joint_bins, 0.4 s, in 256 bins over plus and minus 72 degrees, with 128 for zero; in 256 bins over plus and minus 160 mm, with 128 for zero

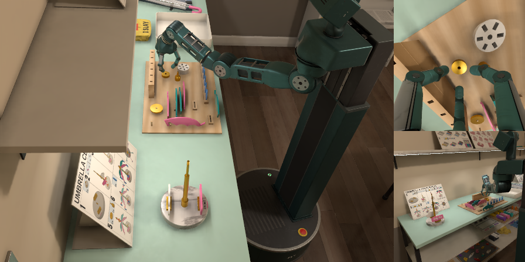R joints 52 66 46 -13 -75 -160, 462 -522 69, 0 0 -100, -31 95 0, 47, tips 0 -32 153, 28 16 152, -28 16 152. Torso joints 523. Base. Camera 881 903 1183, -27 -64 -72, -94 32 7

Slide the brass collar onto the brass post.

128 122 126 127 136 130 82 128 128 128 128 128 128 128 128 128 128 128 128 128
